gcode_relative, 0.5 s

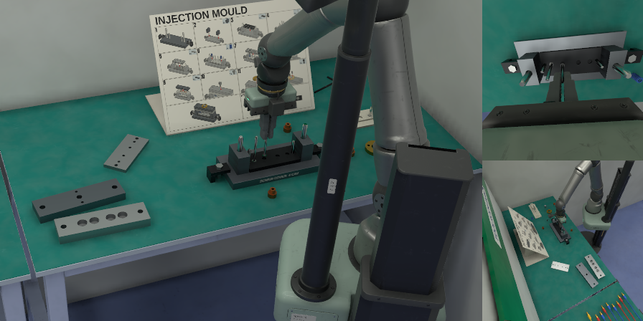R 357 282 107, 0 0 -100, 49 -87 0, 4. Base. Camera -1151 245 1173, 79 5 -61, 11 -99 7

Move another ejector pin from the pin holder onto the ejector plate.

G91 G1 X0.1 Y0.0 Z-10.9 A0.0 B0.0 C0.0 S0.5
